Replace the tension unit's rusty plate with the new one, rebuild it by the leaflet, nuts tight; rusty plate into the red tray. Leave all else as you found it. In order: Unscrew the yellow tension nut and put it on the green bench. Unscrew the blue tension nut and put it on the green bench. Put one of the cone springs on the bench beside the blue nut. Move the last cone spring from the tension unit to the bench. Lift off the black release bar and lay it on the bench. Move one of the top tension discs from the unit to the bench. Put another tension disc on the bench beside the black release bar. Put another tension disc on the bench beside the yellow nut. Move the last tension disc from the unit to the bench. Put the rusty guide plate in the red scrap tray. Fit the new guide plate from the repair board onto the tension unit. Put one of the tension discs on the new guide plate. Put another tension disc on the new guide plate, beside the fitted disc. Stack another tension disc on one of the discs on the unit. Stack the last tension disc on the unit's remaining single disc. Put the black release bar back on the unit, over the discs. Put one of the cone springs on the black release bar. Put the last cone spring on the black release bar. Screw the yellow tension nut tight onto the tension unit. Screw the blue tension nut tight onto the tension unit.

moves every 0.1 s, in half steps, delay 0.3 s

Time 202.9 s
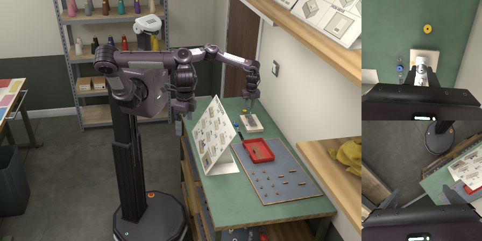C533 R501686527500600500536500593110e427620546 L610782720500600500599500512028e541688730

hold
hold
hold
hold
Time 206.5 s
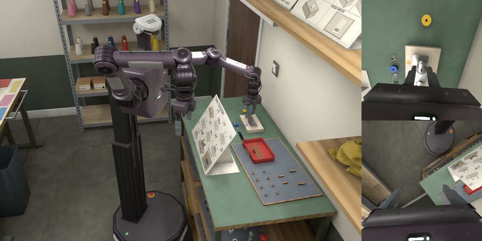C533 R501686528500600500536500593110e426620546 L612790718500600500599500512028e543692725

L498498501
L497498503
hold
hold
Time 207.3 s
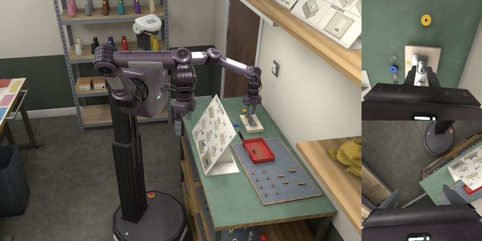C533 R501686528500600500536500593110e426620546 L612790718500600500599500512028e543692725

hold
L497498497
L500498497
hold
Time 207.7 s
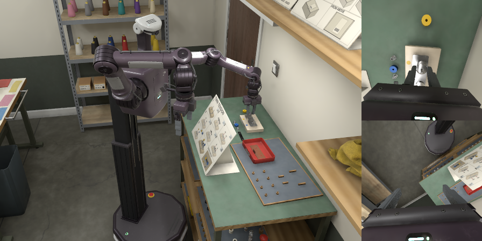C533 R501686528500600500536500593110e426620546 L612790718500600500599500512028e543692725

L497500500
L496504501
L496508501
L496508501
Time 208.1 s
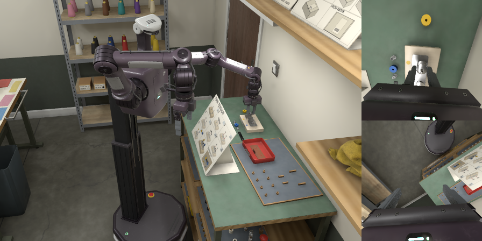C533 R501686528500600500536500593110e427620546 L612791718500600500599500512028e543693724

L497508500
L497510500
L497510500
L497508500
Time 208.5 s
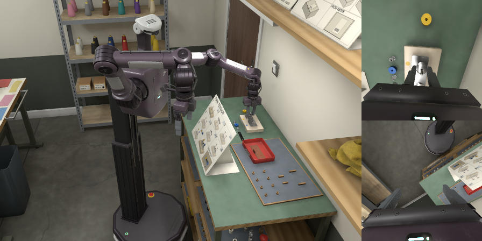C533 R501686528500600500536500593110e427620546 L612793718500600500599500512028e543694724

L497506500
hold
hold
hold
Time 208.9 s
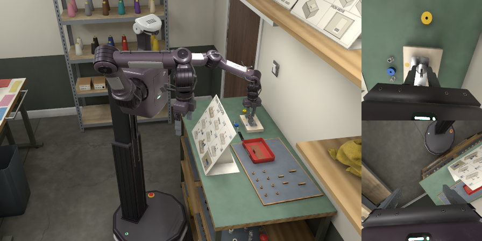C533 R501686528500600500536500593110e426620546 L612795718500600500599500512028e544695723

L496500501500500500510
hold
hold
hold
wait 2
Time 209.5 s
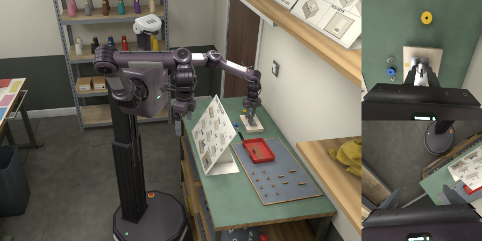C533 R501686528500600500536500593110e427620546 L612795718500600500599500512028e544695723

hold
hold
L496478498
L496458498
L496446498
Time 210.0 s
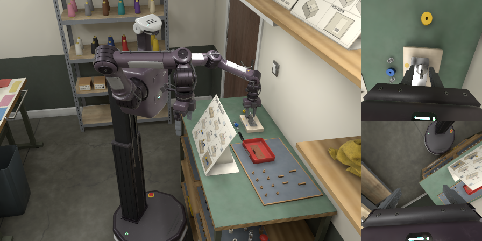C533 R501686528500600500536500593110e426620546 L612795718500600500599500512038e544695723

L493444495500500500480
L485452476
L473466452
L460482426
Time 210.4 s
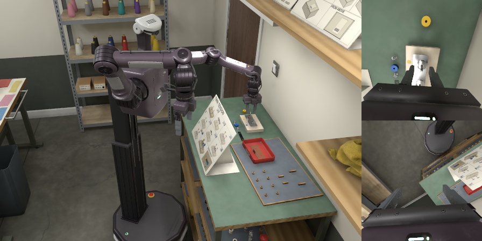C533 R501686528500600500536500593110e426620546 L612787718500600500599500512038e543692726

L451494409
L447498404e505498496
L448500403e511500485
L451510406e515508477
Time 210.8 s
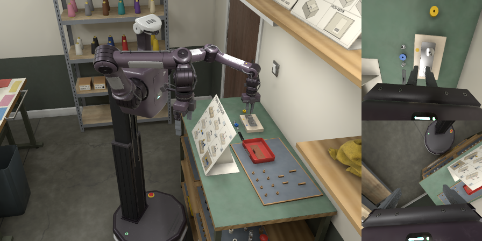C533 R501686528500600500536500593110e427620546 L604781703500600500599500512018e540688731

L453526414e516514472
L466552440
L481568464
L489554486
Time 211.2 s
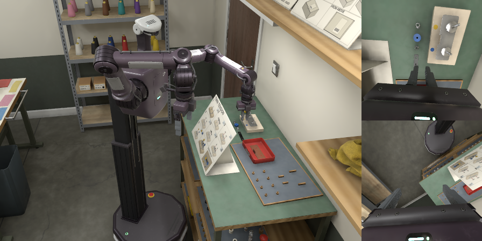C533 R501686528500600500536500593110e427621546 L595783685500600500599500512018e541689730

L496528498
hold
hold
L497498500
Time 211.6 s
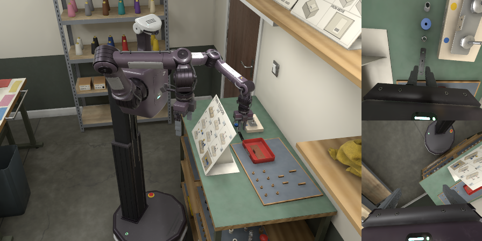C533 R501686527500600500536500593110e426620546 L591795677500600500599500512018e543694724

hold
hold
hold
L500500503
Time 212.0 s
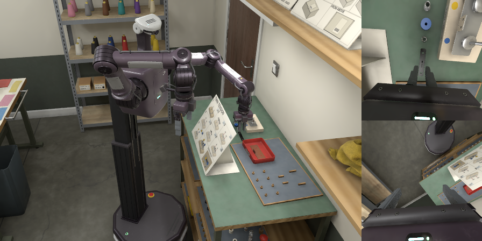C533 R501686528500600500536500593110e426620546 L591795678500600500599500512018e543694724

hold
hold
hold
L497514500
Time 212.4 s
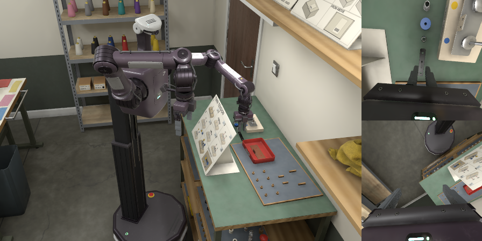C533 R501686528500600500536500593110e426620546 L592796678500600500599500512018e543695724

L497532500
L498540501
L500536500
L498524501
L497512500
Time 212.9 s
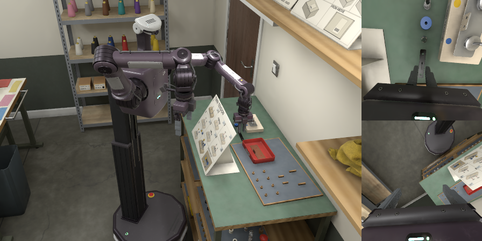C533 R501686528500600500536500593110e426620546 L592800678500600500599500512018e543697722

hold
hold
L498498501500500500482
hold
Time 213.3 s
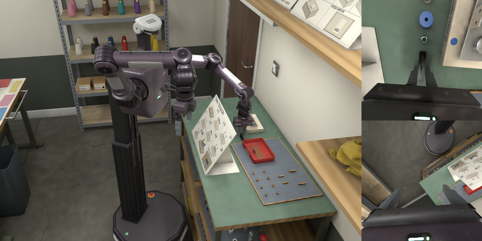C533 R501686528500600500536500593110e426620546 L592805678500600500599500512018e544699721

hold
hold
L497498500
hold
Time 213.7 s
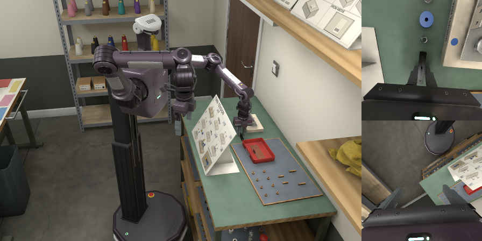C533 R501686528500600500536500593110e426620546 L592805678500600500599500512018e544699721

hold
hold
L497476500
L498448501
L502420506
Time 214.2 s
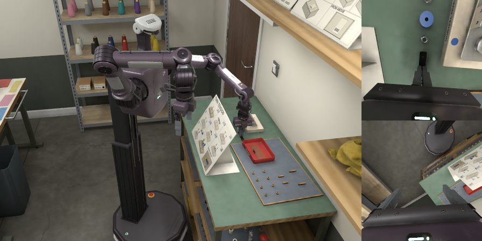C533 R501686528500600500536500593110e426620546 L592805678500600500599500512002e544699721

L506406513
L519410533e496458517
Re508500501 L533426556e497456513
L545458574e503466503
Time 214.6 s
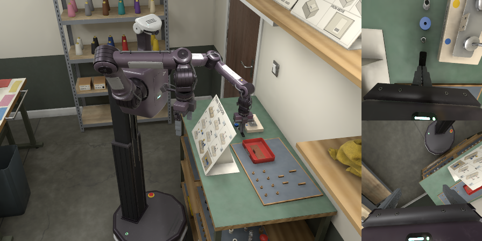C533 R501686528500600500536500593110e426620546 L592795678500600500599500512002e543695725

L556484586
L560496588
L554502585
L541508565
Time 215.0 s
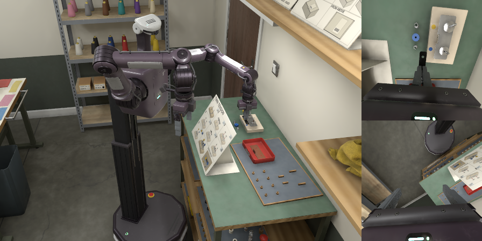C533 R500686527500600500536500593110e427620546 L599780689500600500599500512002e542686729

L523512541
L510514518
L499510506
L497504500
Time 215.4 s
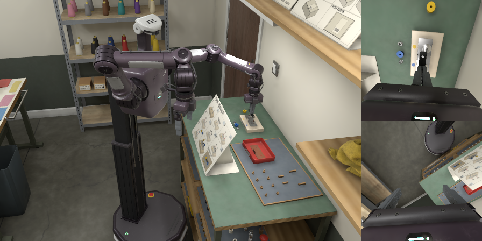C533 R501686528500600500536500593110e427620546 L611781707499600499599501512002e544687725

hold
hold
hold
hold
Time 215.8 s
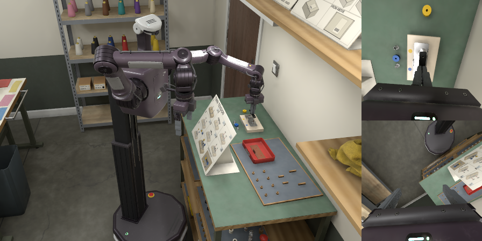C533 R501686528500600500536500593110e426620546 L613784710500600500599500512002e544689723

hold
L495496497
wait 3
L496500501
L496502501
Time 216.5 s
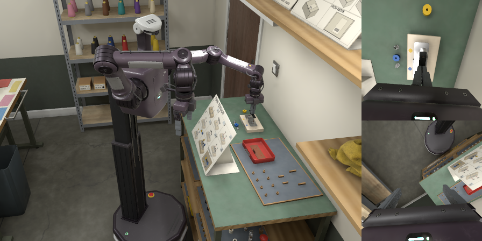C533 R501686528500600500536500593110e426620546 L613783709500600500599500512002e544688723

L496504501
L497506500
L497508500
L497510500
L496510498
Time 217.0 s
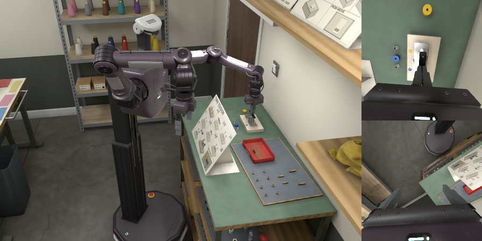C533 R501686528500600500536500593110e426620546 L613785710500600500599500512002e544689723

L496508498
L496508501
L496508501
L497508500
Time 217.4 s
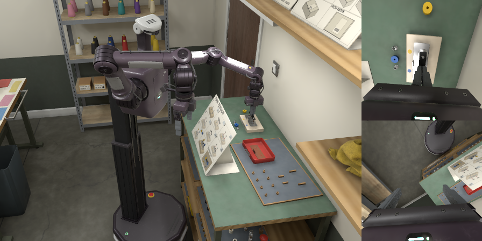C533 R501686528500600500536500593110e426620546 L613787709500600500599500512002e545690722

L497508500
L496508498
L496508498
L497508500
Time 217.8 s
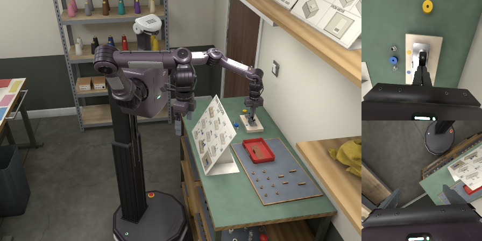C533 R501686528500600500536500593110e426620546 L613790710500600500599500512002e545692721

L497510500
hold
L496502501
hold
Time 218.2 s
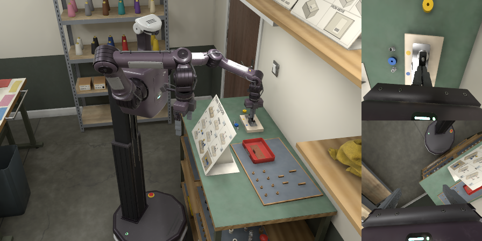C533 R501686528500600500536500593110e426620546 L613792710500600500599500512002e545693720

hold
hold
L496500501500500500514
hold
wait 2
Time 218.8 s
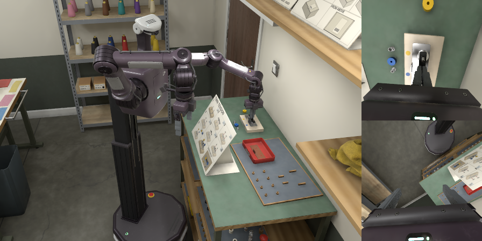C533 R501686528500600500536500593110e426620546 L613793709500600500599500512002e545693720

hold
hold
L496496498
hold
hold
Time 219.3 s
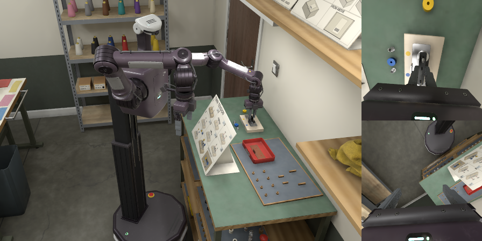C533 R501686528500600500536500593110e427620546 L613793710500600500599500512016e545693721

hold
L497464500
L493432498500500500512
L478438489
L458464480e482476535
L438482468e477484542
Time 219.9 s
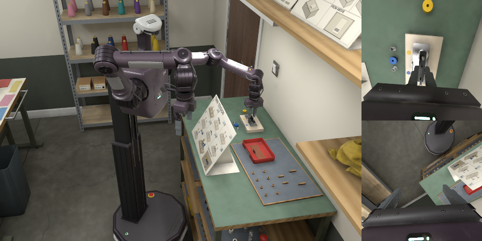C533 R501686528500600500536500593110e426620546 L613788709500600500599500512016e545692722

L422496458e472496544
L420514457e472504536
L427534462e485512520
L449552472e498516501
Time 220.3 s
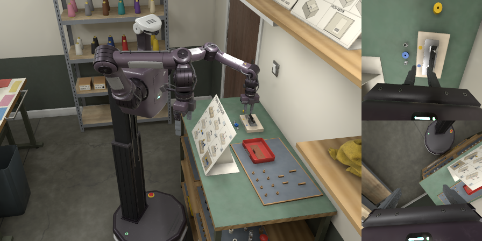C533 R501686528500600500536500593110e426620546 L603781704500600500599500512028e540686731

L472562484
L489548493
L494526499
L497508500
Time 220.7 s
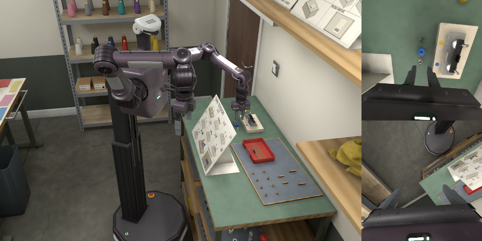C533 R501685528500600500536500593110e427620546 L589792697500600500599500512028e536689736

hold
L497498500
hold
hold
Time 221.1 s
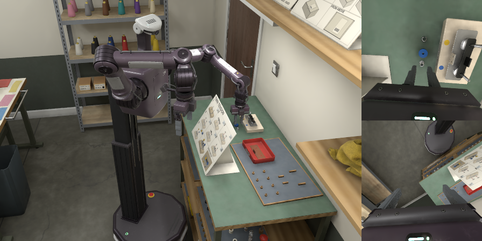C533 R501686528500600500536500593110e427620546 L589795697500600500599500512028e536691736

hold
hold
L498498501
hold
hold
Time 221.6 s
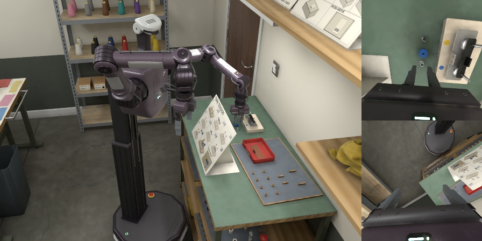C533 R501686528500600500536500593110e427620546 L589795697500600500599500512028e536691736

hold
L500520500
L499540498
L497546500
L498538501
L497524500
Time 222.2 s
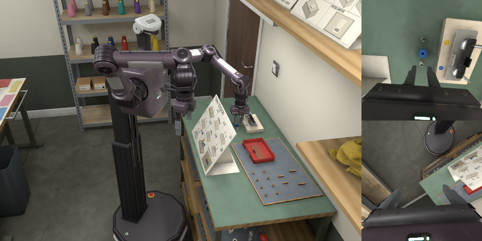C533 R501686528500600500536500593110e427620546 L589797697500600500599500512028e537691735

L497512500
hold
hold
L497498500502500499479
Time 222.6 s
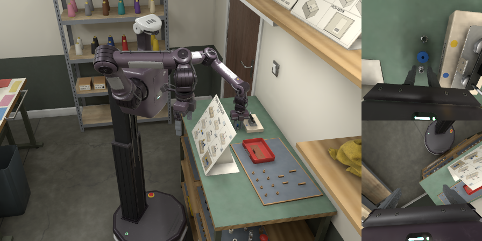C533 R501686528500600500536500593110e427620546 L589806697500600500599500512028e538695732

hold
hold
hold
hold
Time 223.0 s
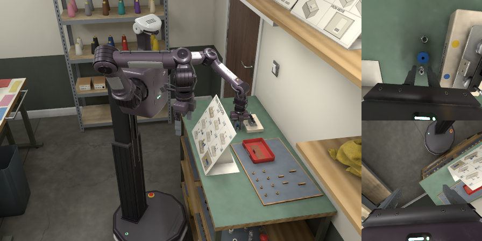C533 R501686528500600500536500593110e427620546 L589807697500600500599500512028e538695732

hold
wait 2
L498476501
L498448501
L503422500
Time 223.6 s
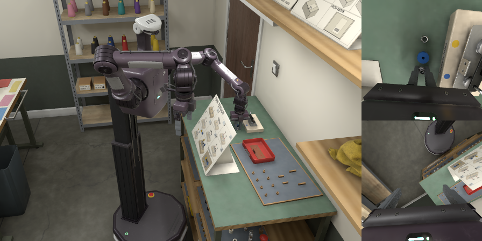C533 R501686528500600500536500593110e427620546 L589807697500600500599500512015e538695732

L511406501
L535410505
L560426507e521472469
L580458509
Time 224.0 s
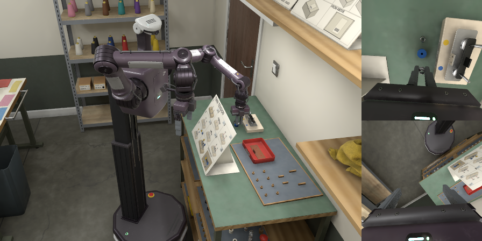C533 R501686528500600500536500593110e427620546 L590794697501600500599499512015e537692735

L591486510500500500500
L573506510
L546514506
L519514505
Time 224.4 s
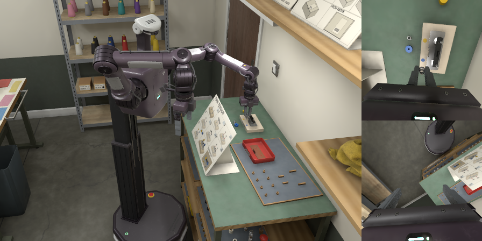C533 R501686528500600500536500593110e427620546 L608781699499600500599501512015e543687726

L501510504
L496504501
hold
hold
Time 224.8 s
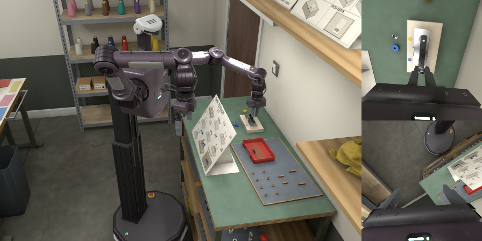C533 R501686528500600500536500593110e426620546 L614784700500600500599500512015e546689718

hold
L497500500
L496502501
L496504501
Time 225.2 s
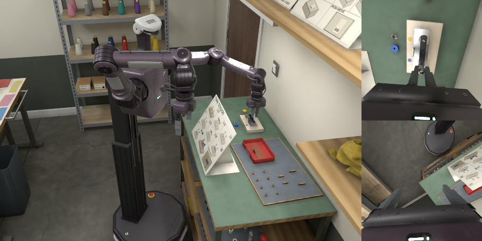C533 R501686528500600500536500593110e426620546 L614785700500600500599500512015e547689718

L496506501
L496508501
L497508500
L497508500
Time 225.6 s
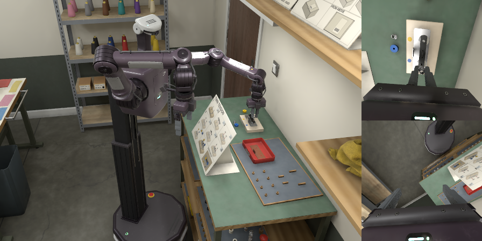C533 R501686528500600500536500593110e426620546 L614786700500600500599500512015e547690718

L497508500
L497508500
L497508500
L497510500
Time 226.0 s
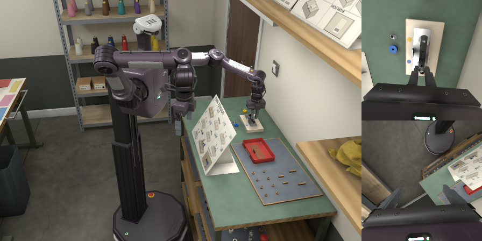C533 R501686528500600500536500593110e426620546 L614788700500600500599500512015e547691717

L497510500
L497508500
L497508500
L497508500
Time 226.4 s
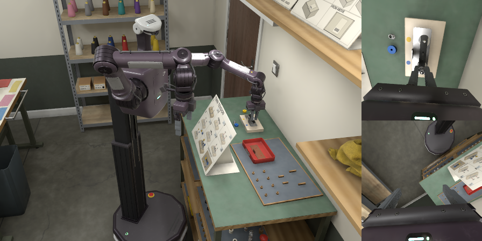C533 R501686528500600500536500593110e427620546 L614791700500600500599500512015e547693716

L497508500
L497506500
hold
L497500500
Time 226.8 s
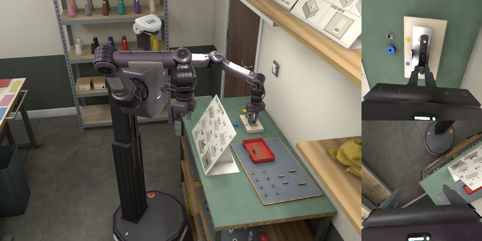C533 R501686528500600500536500593110e427620546 L614793700500600500599500512015e547693715

hold
hold
L497500500500500500511
hold
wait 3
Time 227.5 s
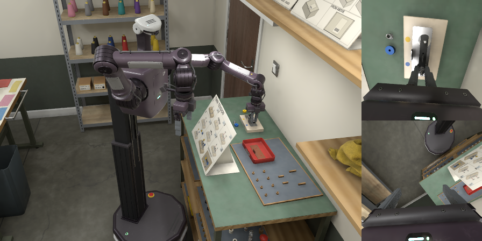C533 R501686528500600500536500593110e427620546 L614793700500600500599500512015e547694715

hold
hold
hold
hold
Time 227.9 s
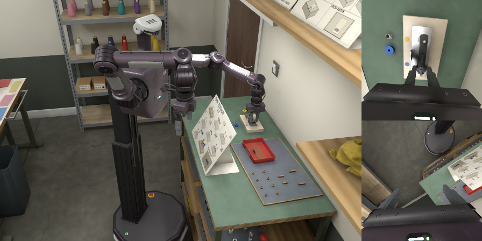C533 R501686528500600500536500593110e427620546 L614794700500600500599500512026e547694715

L494496499
hold
hold
hold
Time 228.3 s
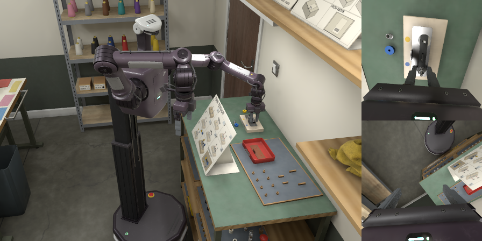C533 R501686528500600500536500593110e426620546 L614793700500600500599500512026e547694715

L496462501
L493430504
L475436513
L452462524
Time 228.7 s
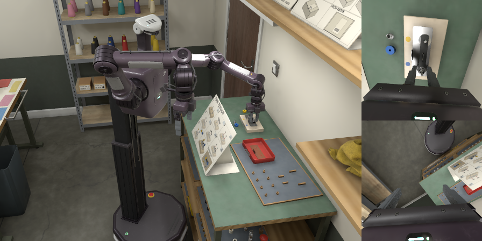C533 R501686528500600500536500593110e426620546 L614790700500600500599500512026e547692717

L431482539e459484576
L416496549e444486583
L410512551e443494575
L416528546
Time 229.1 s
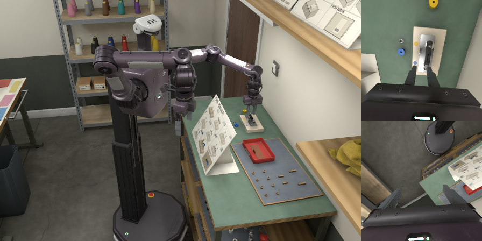C533 R501686528500600500536500593110e426620546 L605781705500600500599499512026e540686732

L440552531
L469566515
L487552506
L496528501
